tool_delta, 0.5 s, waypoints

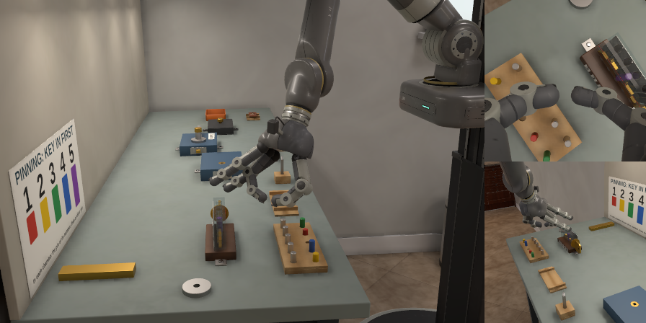R 43 392 968, -34 85 -40, -83 -7 56, 12, tips 0 -19 158, 30 123 159, 0 17 160, -30 123 159. Base. Camera 504, -1 30 95, 100 3 0

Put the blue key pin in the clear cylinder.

R463411520513502480501t500501500i500502498m500500500r500503497 B500500500
